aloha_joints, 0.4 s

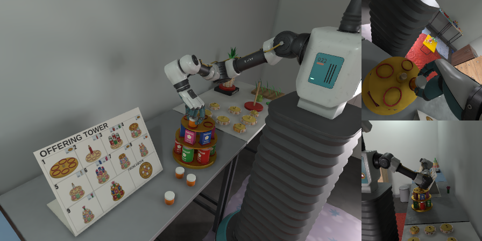R joints 12 54 110 97 -107 -73, 350 -347 226, -1 -2 -100, -24 97 -2, 29, tips 15 23 124, 23 67 125, 6 67 125, -10 42 56, -22 41 51. Torso joints 446. Base. Camera 969 265 721, -57 -65 -50, -77 63 6
[0.207, 0.945, 1.913, 1.687, -1.868, -1.279, 0.30, 0.015, 0.023, 0.124, 0.023, 0.067, 0.125, 0.006, 0.067, 0.125, -0.010, 0.042, 0.056, -0.022, 0.041, 0.051, 0.446, 0.000, 0.000, 0.000]

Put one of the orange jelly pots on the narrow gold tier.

[0.199, 0.935, 1.908, 1.672, -1.866, -1.290, 0.15, 0.016, 0.034, 0.122, 0.023, 0.060, 0.124, 0.007, 0.061, 0.124, -0.011, 0.042, 0.057, -0.021, 0.041, 0.052, 0.446, 0.000, 0.000, 0.000]
